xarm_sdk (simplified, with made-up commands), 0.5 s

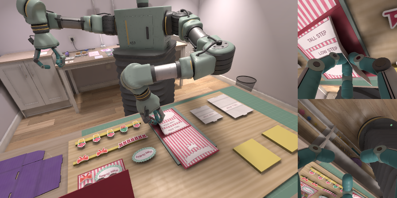R 420 -300 248, 0 0 -100, -87 50 0, 44, tips 0 -30 133, 26 15 132, -25 15 132. L 422 198 44, -26 22 -94, 71 -61 -34, 2, tips 0 10 147, 7 -4 146, -7 -4 146. Base. Camera 882 365 459, -78 -34 -53, -36 93 -6
right.set_servo_cartesian([420.0, -299.7, 247.6, 179.9, 0.0, -119.9])
right.set_gripper_position(261)
right.move_thumb(0.0, -29.9, 132.6)
right.move_index(26.1, 15.0, 132.3)
right.move_middle(-25.4, 15.0, 132.3)
left.set_servo_cartesian([422.4, 197.6, 44.1, -160.0, -0.1, 49.4])
left.set_gripper_position(12)
left.move_thumb(0.0, 10.5, 146.9)
left.move_index(6.9, -4.3, 146.2)
left.move_middle(-7.0, -4.4, 146.2)
base.move(0.0, 0.0, 0.0)

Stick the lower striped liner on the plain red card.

right.set_gripper_position(265)
right.move_thumb(0.0, -29.8, 132.2)
right.move_index(25.9, 15.0, 131.9)
right.move_middle(-25.8, 15.0, 131.9)
left.set_servo_cartesian([422.4, 197.5, 44.2, -160.0, -0.1, 49.4])
left.set_gripper_position(148)
left.move_thumb(0.0, 23.6, 146.7)
left.move_index(19.6, -11.1, 146.2)
left.move_middle(-19.3, -11.1, 146.1)
base.move(0.0, 0.1, 0.0)
